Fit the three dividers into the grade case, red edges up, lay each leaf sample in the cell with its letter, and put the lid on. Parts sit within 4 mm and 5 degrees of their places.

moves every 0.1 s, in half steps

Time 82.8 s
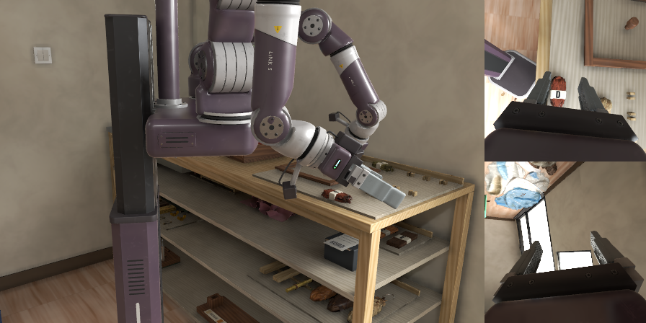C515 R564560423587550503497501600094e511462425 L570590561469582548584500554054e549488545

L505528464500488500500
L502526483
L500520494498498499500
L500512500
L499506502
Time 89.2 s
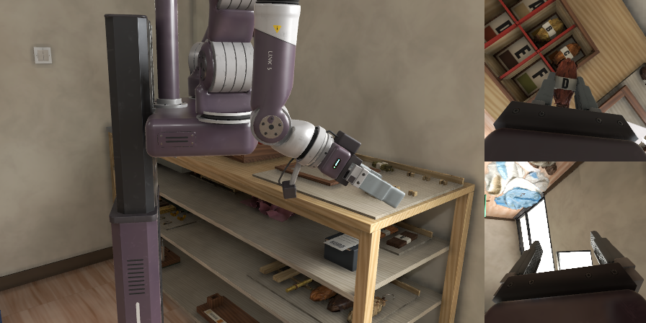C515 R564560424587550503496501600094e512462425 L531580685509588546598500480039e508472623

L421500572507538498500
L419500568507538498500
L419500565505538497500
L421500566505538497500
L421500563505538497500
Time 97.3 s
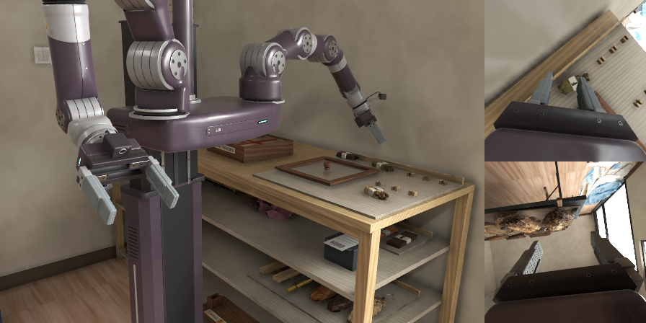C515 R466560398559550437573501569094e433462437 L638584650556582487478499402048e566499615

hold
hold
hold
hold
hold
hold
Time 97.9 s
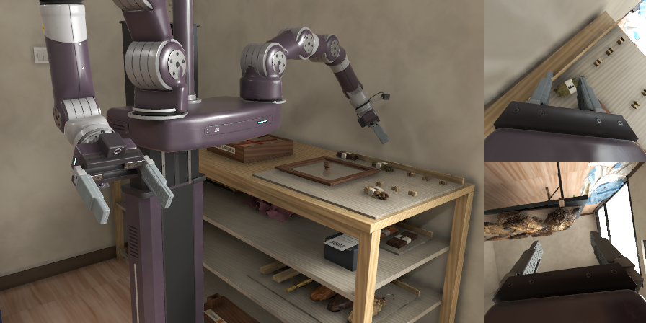C515 R465560398559550436573501568094e431462438 L639584649556582486477499403048e568499614

R498504499
R498510499e500510500 L498496499e498500499
R498516499e502516501 Le498502499
R500522497e502522501 Le497504497
R500526497e500526500 Le497504497
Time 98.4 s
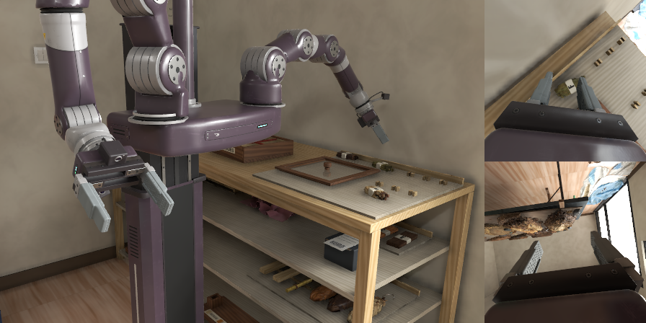C515 R465564398559550436573501568094e431465438 L639584649556582486478499403048e567500614

R498532499e500532500 Le497506497
R498534499e498534499 Le498508496
R498538499e498538496 Le497508495
R498540499e497540495 Le497508495
R498538499e498536496 L500496497e495510496
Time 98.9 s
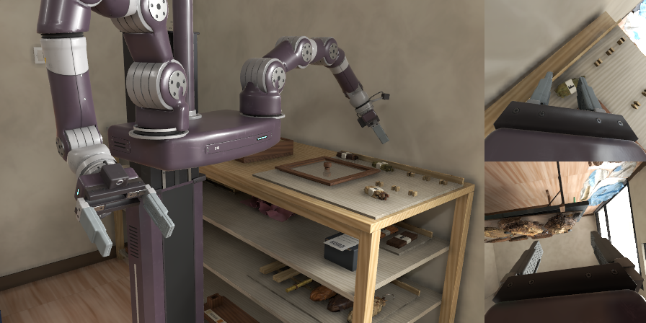C515 R465574398559550436573501568094e431475437 L639584649556582486478499403048e567502613

R498532499e500532500 Le497512495
R500532497e502532501 Le495510496
R500530497e502530501 Le497512495
R498532499e500532500 Le495512496
R498532499e500532500 Le497514495
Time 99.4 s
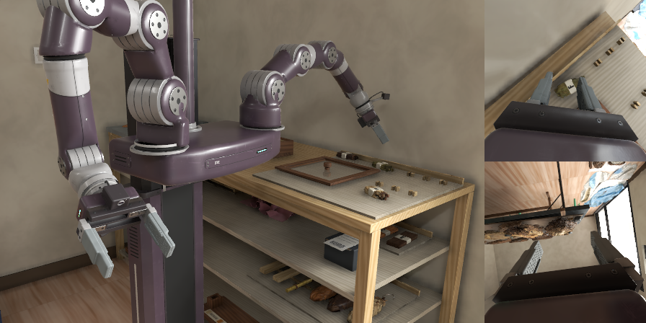C515 R465582398559550436573501568094e431483437 L639584649556582486478499403048e565505611

R498534499e500534500 Le495512496
R498530499e500532503 L498498499e497512495
R498530499e500530500 Le497514495
R500530500e500530500 Le497516495
R500528500e503528503 L498500499e497516495
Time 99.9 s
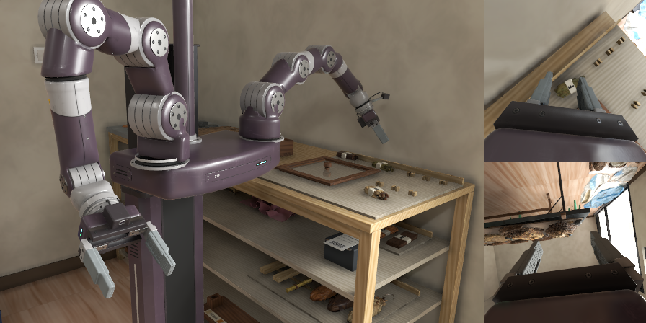C515 R465590398559550436573501568094e431491437 L639584649556582486477499403048e564508610

R500522497e503524505 Le497514495
R500518497e503518505 Le497514495
R498512499e502512504 Le498510496
hold
hold
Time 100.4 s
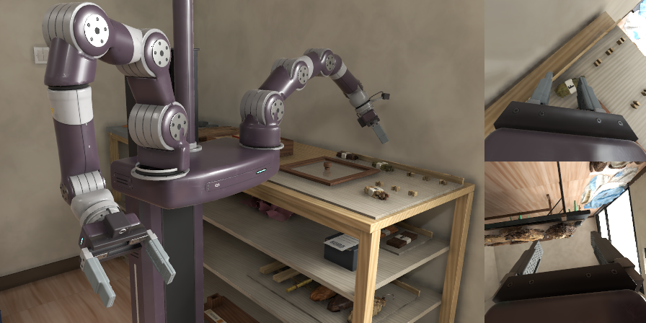C515 R465593398559550436573501568094e432495438 L639584649556582486477499403048e564511609

hold
hold
L500500497500496500500
L501500498500492497500
L501498498500486497500
L501498498500480494500
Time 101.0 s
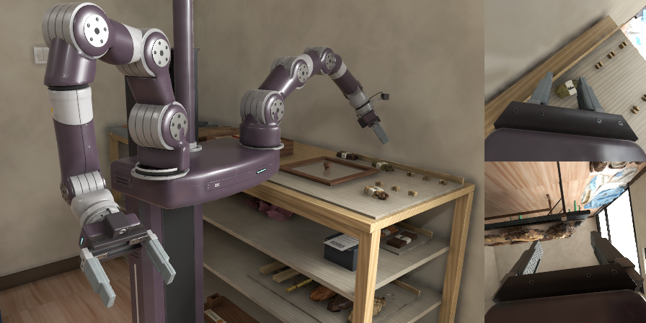C515 R465593398559550436573501568094e431495438 L639584649558581490485499401048e563509609

L503498497501472493500
L503498497499468492500
L503498497499464492500
L504500498501462493503
L503500500502462491500
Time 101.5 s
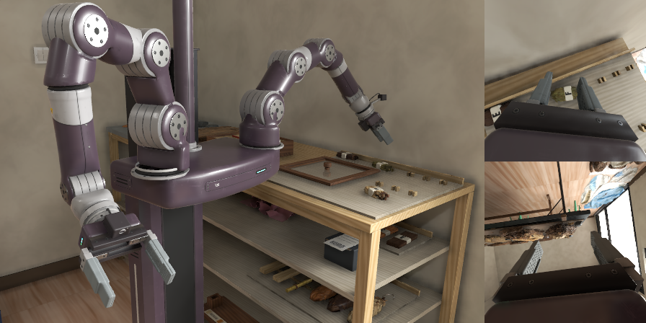C515 R465593398559550436573501568094e432495438 L640584649564576509515499401051e562503603

L501500498502462491500
L501500498502462494500
L501498498502462494500
L500498497504462495500
L498500499504462495500
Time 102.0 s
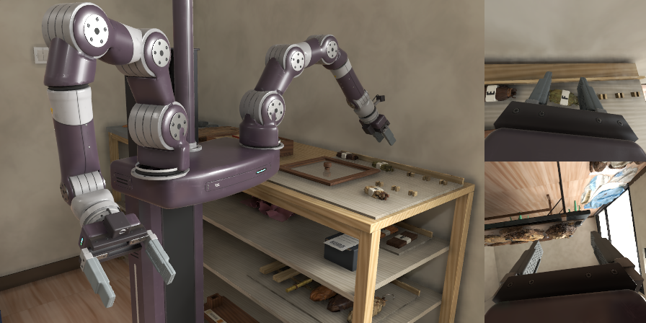C515 R465593398559550436573501568094e432495438 L640585649561572533548500412051e563501596

L498502499503462497500
L498500499503462497500
R500500500 L497502497503462497500
L497500497503462497500
L497500497503462500500
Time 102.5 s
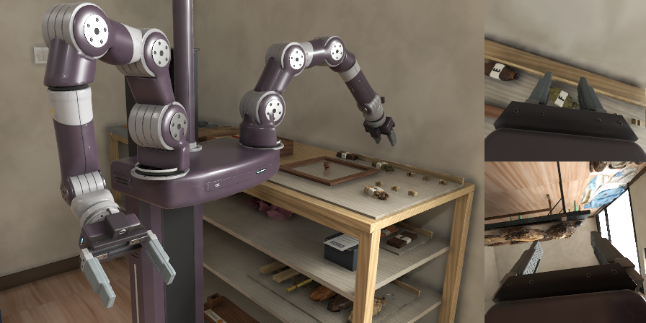C515 R465593398559550436573501568094e432495438 L640585648548570553575499433051e566502589

L498500496502462501503
L498502496500462500500
L495502496499460502500
L494502498499460502500
L494502495497462503500
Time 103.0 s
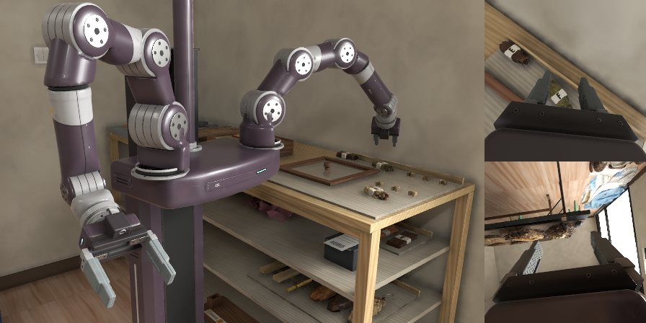C515 R465593398559550436573501568094e431495438 L639586648526571565593500463054e574503585

L495502493496462502500
L495502493494462500500
L494502492493462502500
L494502492493462502500
L494504492492462501500
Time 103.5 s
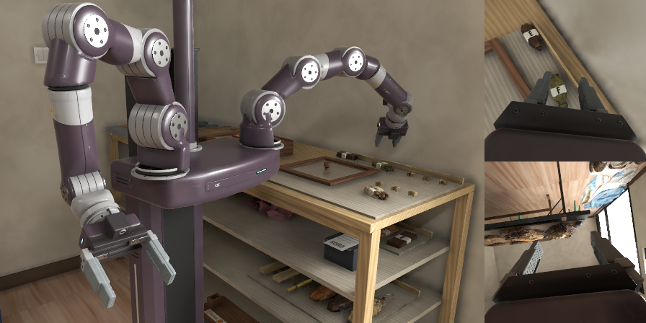C515 R465593398559550436573501568094e431495438 L638587646502575566600500497054e581509584

L494504492492464501500
L494504492492464501500
L495506490493464499500
L495510490491466498500
L495516493493468499500
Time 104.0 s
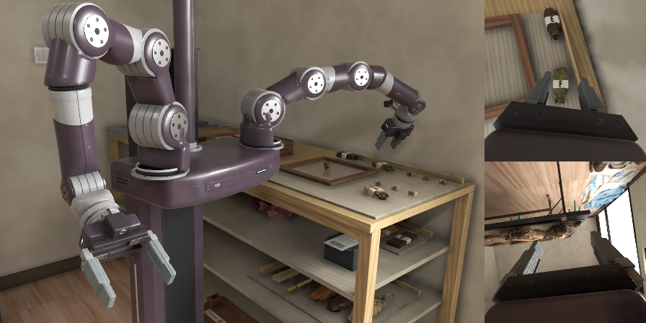C515 R465593398559550436573501568094e431495438 L637589643483580557596501528054e586520585

L497520495496476499500
L497526495497482497500
L497524497498490499500
L496520499
L497514500500498500500
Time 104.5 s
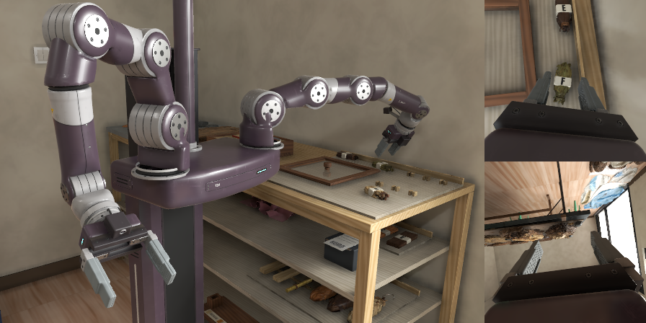C515 R465593398559550436573501568094e431495438 L636596642477582553592501539054e589531586

L500506500
L500502500
hold
hold
hold
L496504502
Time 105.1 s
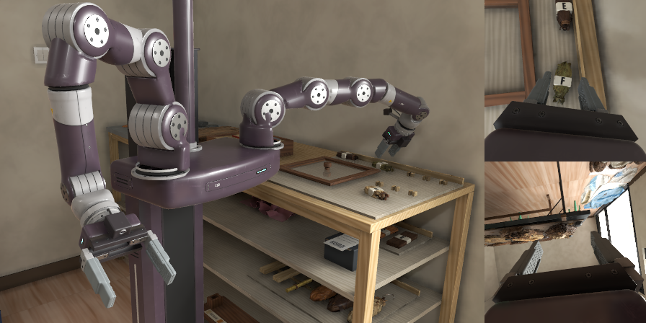C515 R465593398559550436573501568094e431495438 L637596642476582553592501540054e589532586

L495510503
L493522505500498500500
L493532505
L495540503
L497538500
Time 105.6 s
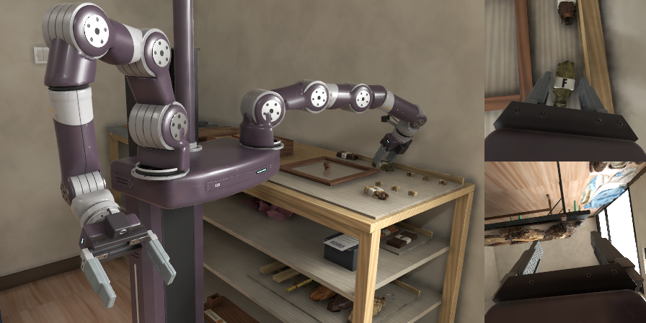C515 R465593398559550436573501568094e431495438 L635604644476582552591501541054e589537587

L497528500
L498514499
L498504499
L498500499
L500498500500500500477
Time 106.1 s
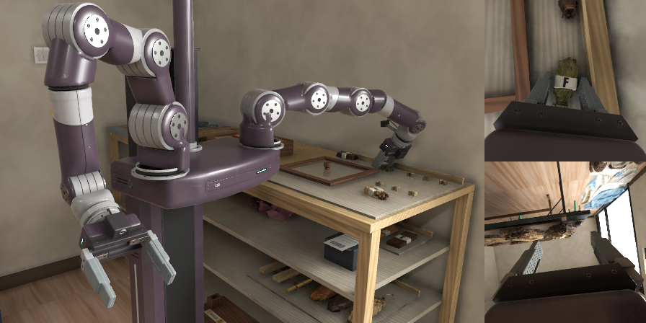C515 R465593398559550436573501568094e431495438 L635608643476582553591501540054e589540587

hold
hold
L497498500
hold
hold
hold
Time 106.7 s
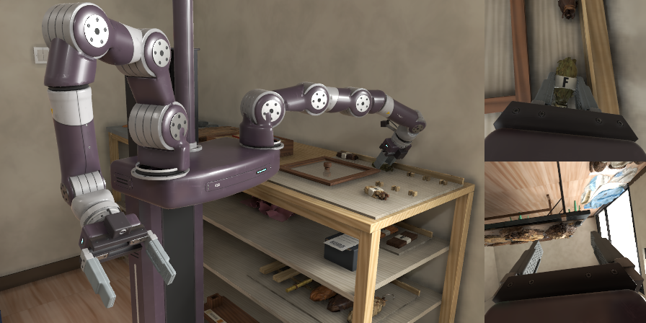C515 R465593398559550436573501568094e431495438 L635608644476582553591501540039e589540587

L498482499
L498462499
L498434499
L497416500
L498408499
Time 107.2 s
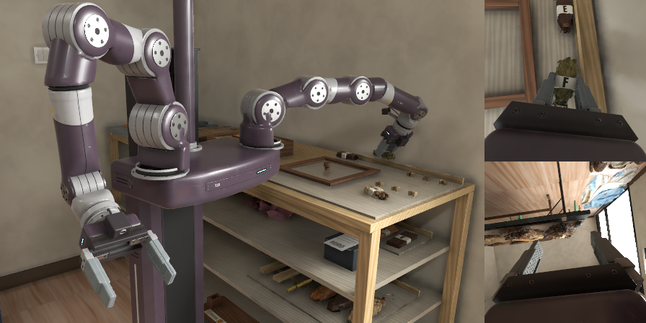C515 R465593398559550436573501568094e431495438 L635594644476582553592501540039e588531587

L496414499500498500500
L496438499
L497462500
L498482499
hold
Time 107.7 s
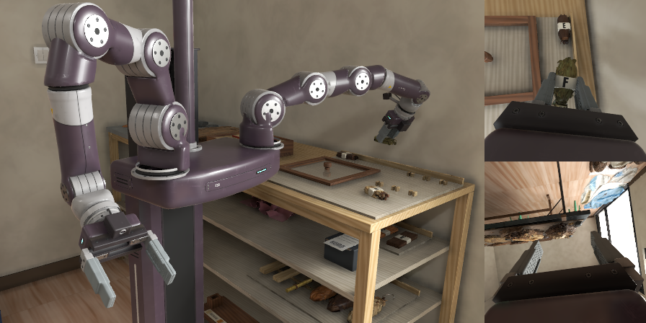C515 R465593398559550436573501568094e431495438 L635582643476582552591501541039e587524586

hold
hold
B497500504
B487500517
B474500535
B462499551
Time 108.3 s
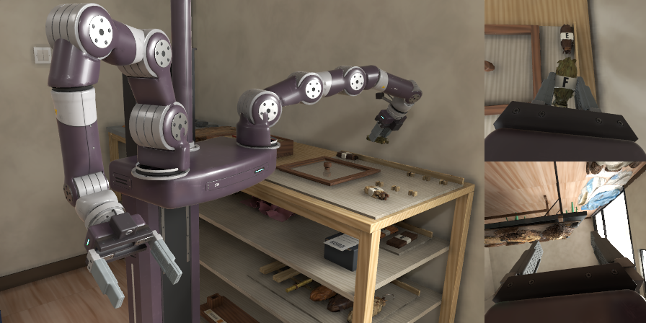C515 R468594400562550439570501572094e432495440 L627583653473581552589501545039e580523595

B455498561
B452498566
B454498564
L502498494 B461499554
B471499540
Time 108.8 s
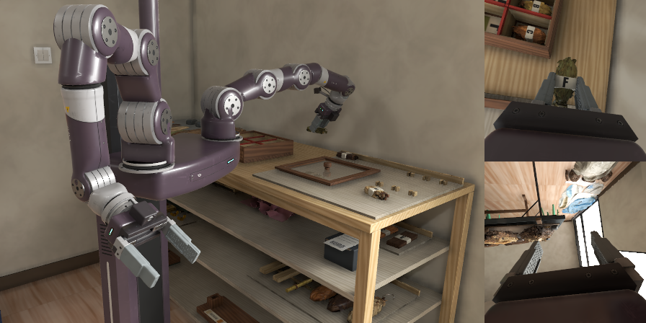C515 R476593416574550454553501585094e434495445 L576582697463582544577501563039e545523629

B485500521
hold
hold
hold
hold
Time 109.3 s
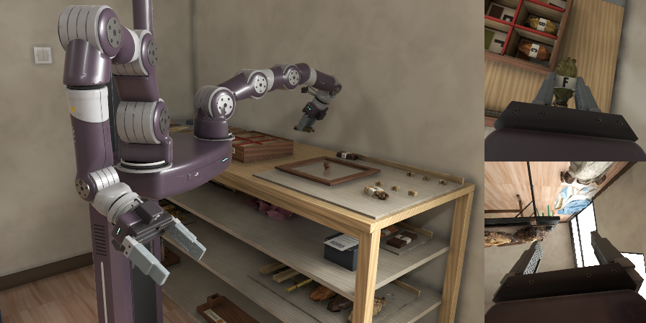C515 R478593418575550457549501587094e434495446 L568583703461581543575501566039e538524634

hold
hold
hold
hold
hold
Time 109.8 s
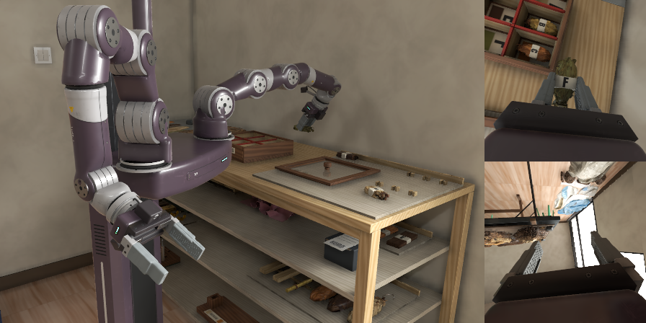C515 R477593418575550457550501587094e434495446 L567583703461582543575501566039e538524634

hold
L494498498500504500500
L490498496500508500500
L483496495500514500500
L476494495500520500500
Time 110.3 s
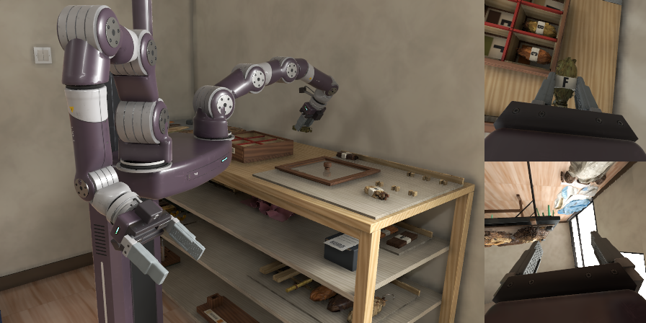C515 R478593418575550457550501587094e434495446 L565583703464581546580501560039e537518633

L467494492500528500500
L460494488500534500500
L457496486498538499500
L457496486498538499500
L457496486499538502500
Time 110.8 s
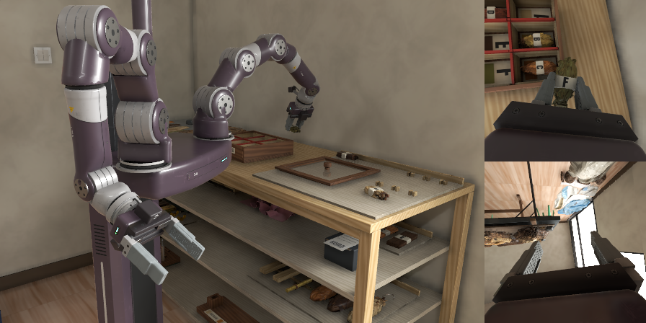C515 R477593418575550457550501587094e434495446 L555582700481581555595500532039e526499628

L457496486499538502500
L457496486499538502500
L457498486500538500500
L457498486500536500500
L458498484500538500500
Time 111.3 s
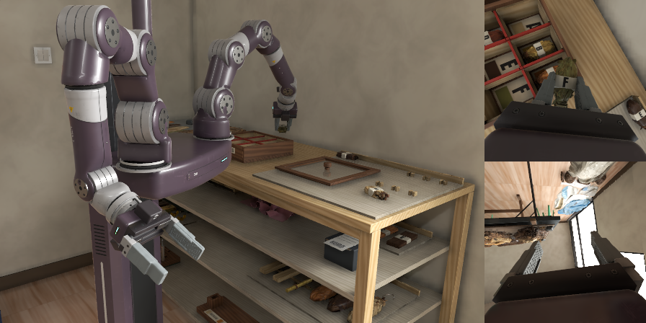C515 R477593418575550457550501587094e434495446 L544582696500581559600501498039e513488623

L457498486499538502500
L457498486499538502500
L458498484497538500500
L456498483498538499500
L456498483500538500500
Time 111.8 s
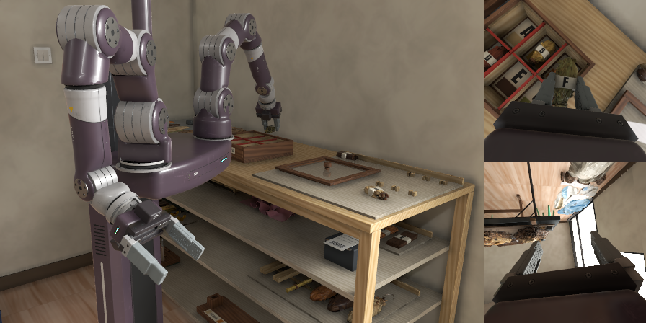C515 R477593418575550457550501587094e434495446 L533582692521581554593500464039e500484620

L456498483500538500500
L458500481499538502500
L456500483499538502500
L456500483499538502500
L456502483500538500500
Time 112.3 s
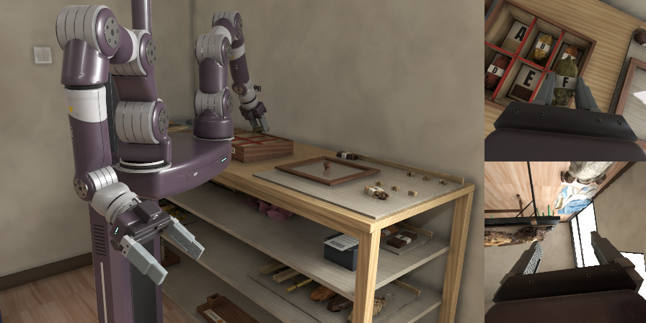C515 R477593418575550457550501587094e434495446 L521581687538582544575501434039e489482617

L461506481500534500500
L466512484500530500500
L474520488499522502500
L481524494499516502500
L490526496
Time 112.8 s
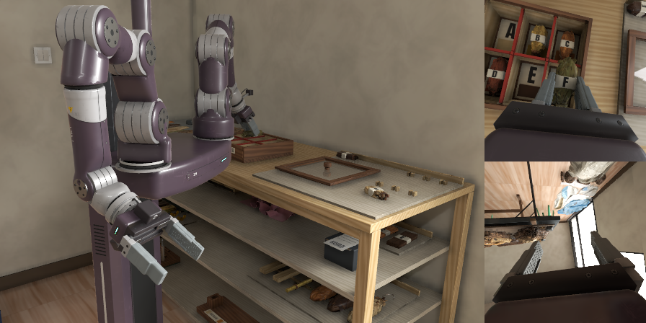C515 R477593418575550457550501587094e434495446 L514586684546582534559500419039e483485620

L496522499500504500500
L498514499
L501508498
hold
L500500500
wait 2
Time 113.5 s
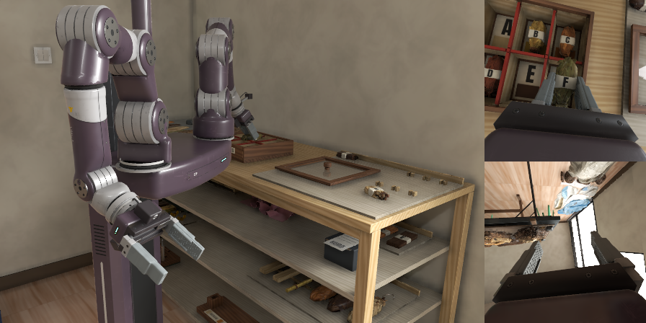C515 R477593418575550457550501587094e434495446 L514589684547582534559500419039e483487622

hold
hold
L502500501
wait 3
L500504500
L499508502
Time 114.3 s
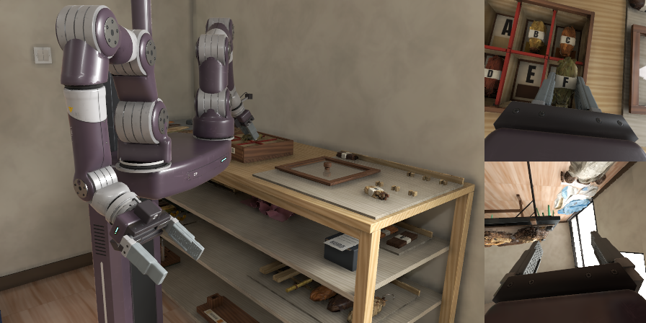C515 R477593418575550457550501587094e434495446 L514589684547582534559500419039e483487622

L495518503
L495528503
L497538503
L499546502
L499546502500500500500
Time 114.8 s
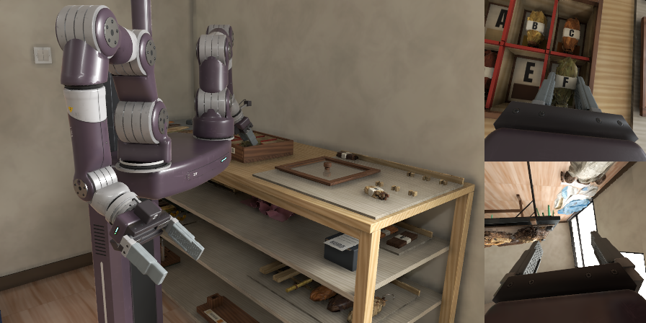C515 R477593418575550457549501587094e434495446 L513597685547582534559500419039e483493626

L498544499
L500534497
L501524498
L500512500
L501506498
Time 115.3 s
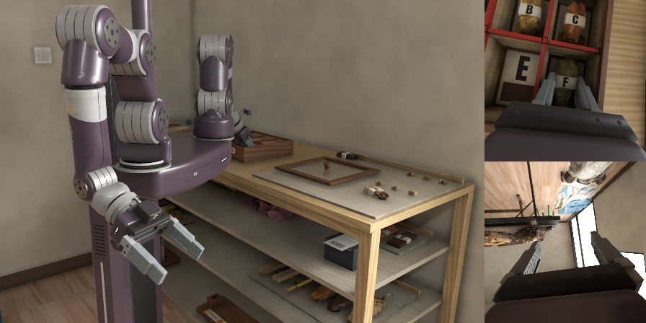C515 R477593418575550457550501587094e434495446 L513605685547582534559500419039e483500629

L500502500
hold
hold
L502500501
hold
hold
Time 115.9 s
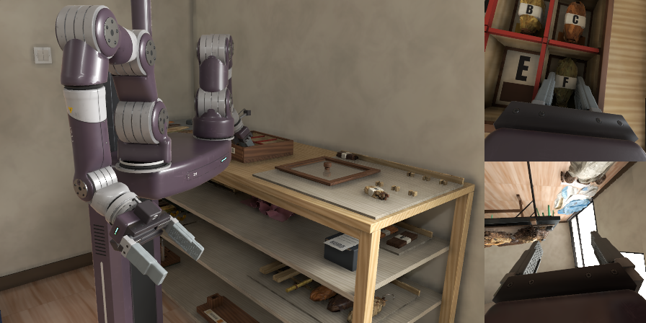C515 R477593418575550457550501587094e434495446 L513605685547582534559500419039e483500629

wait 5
L500500500500500500510
L500500500500500500508
hold
hold
L501496498
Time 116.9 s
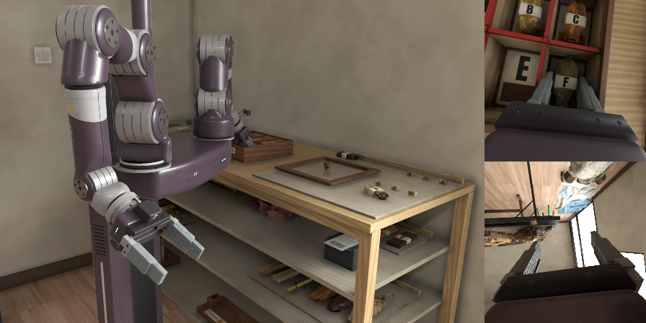C515 R477593418575550457550501587094e434495446 L513606685547582534559500419047e483500629

L501490498
L501482498
L500466497
L503450497499500502500
L508436494499498502500
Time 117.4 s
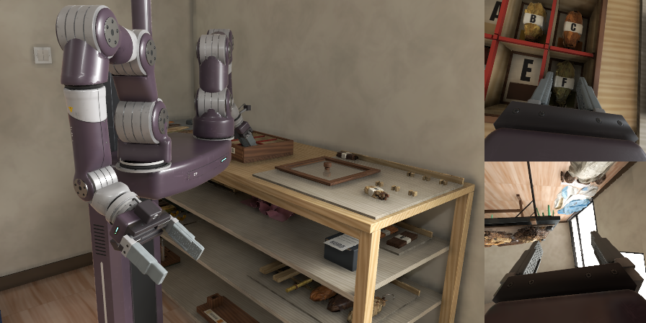C515 R477593418575550457550501587094e434495446 L513599685547582534559500419047e483494626

L518434486499494502500
L534442474497490503500
L549456463497488503503
L565474450496484505500
L577488443495480503500
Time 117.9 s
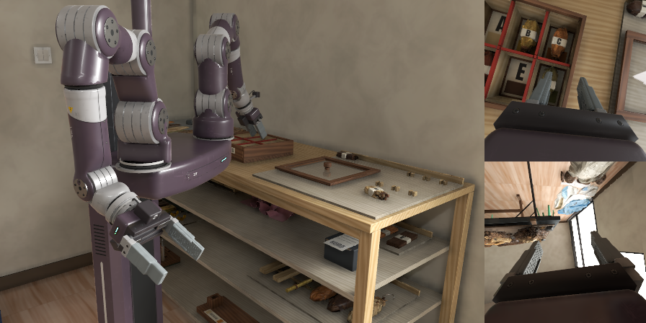C515 R477593418575550457550501587094e434495446 L522586677541584537566501425050e488483615

L582496437493478505500
L583500432493478505500
L585502431493476505500
L585504431495476503500
L583506429493478502500
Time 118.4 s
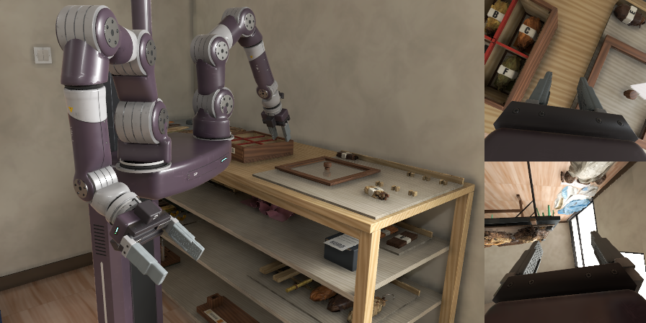C515 R477593418575550457550501587094e434495446 L543586660528587540581501441050e500480606

L582504428493478502503
L579504425493476502500
L577504424496476502500
L574504421497478500500
L570504418497478500500
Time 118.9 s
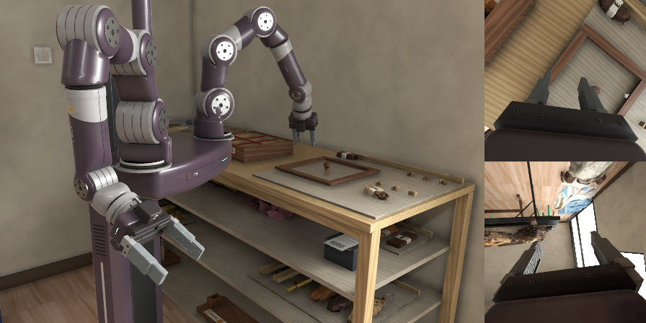C515 R477593418575550457550501587094e434495446 L564587641517589542592501460053e515481599

L567502415498476499500
L565502414498476499500
L561504412500476497500
L557504411501478498500
L554502409503478500500
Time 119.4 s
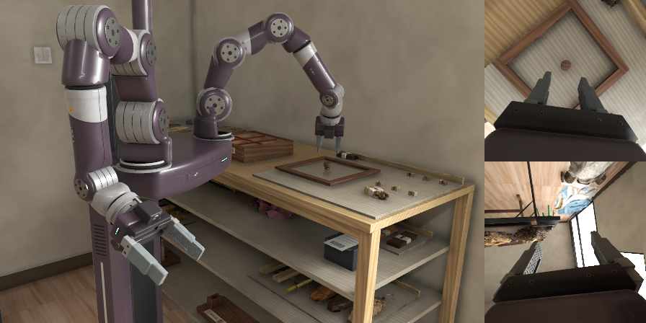C515 R477593418575550457550501587094e434495446 L580588618508589545598501481053e528486588

L551502406504476498500
L546502405504476498500
L543502405504476498500
L543502405507478498500
L542504404508478499500
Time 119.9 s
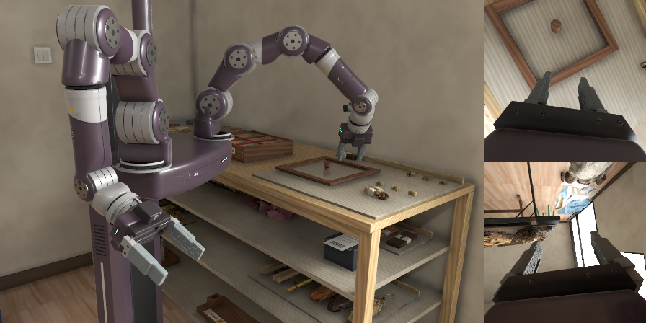C515 R477593417575550457550501587094e434495446 L592588593498586551600501502053e539497573

L542504404508476499500
L539504407506476500500
L536508417506480500500
L529514430506484500500
L522522448503488500500
